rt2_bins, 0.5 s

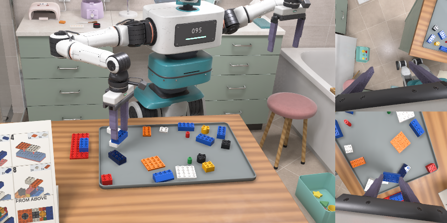R 376 -448 84, 1 0 -100, 59 -80 0, 57. L 364 288 297, 0 0 -100, 0 -100 0, 128. Base. Camera 1511 -936 838, -75 45 -48, 49 87 5

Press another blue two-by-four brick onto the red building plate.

0 84 53 127 129 128 208 162 128 128 128 128 128 128 0 128 128 128
